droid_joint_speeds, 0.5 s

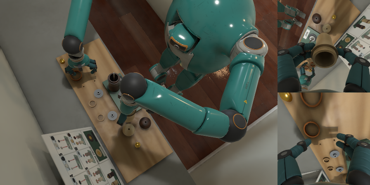R joints 110 42 -109 73 115 -65 -119, 563 -139 73, -1 0 -100, -96 28 1, 65, tips 0 -42 141, 12 41 143, -12 41 142. L joints 103 57 -66 89 -80 101 85, 511 170 254, 1 1 -100, 87 50 1, 44, tips 0 33 132, 12 -28 131, -12 -28 131. Torso joints 466. Base. Camera 647 326 1010, -25 -24 -94, -84 54 9

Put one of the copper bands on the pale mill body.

[-0.15, -0.08, 0.00, -0.36, 0.04, 0.00, 0.17, 0.49, 0.000, 0.000, 0.000, 0.000, 0.000, 0.000, 0.000, 0.000, 0.000, 0.18, -0.18, -0.01, 0.15, 0.14, 0.02, 0.40, 0.77, 0.000, 0.000, 0.000, 0.000, 0.000, 0.000, 0.000, 0.000, 0.000, 0.001, 0.000, 0.000, 0.000]
